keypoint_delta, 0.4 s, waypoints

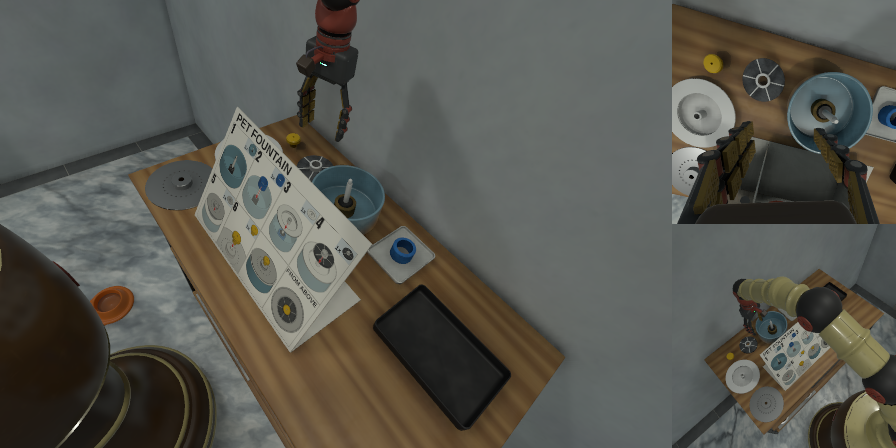R 28 461 637, -1 100 0, 84 0 -55, 78. Base. Camera 687, 10 79 61, 99 -12 0

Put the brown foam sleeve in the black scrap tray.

R571540441501500498501498498 B500500500
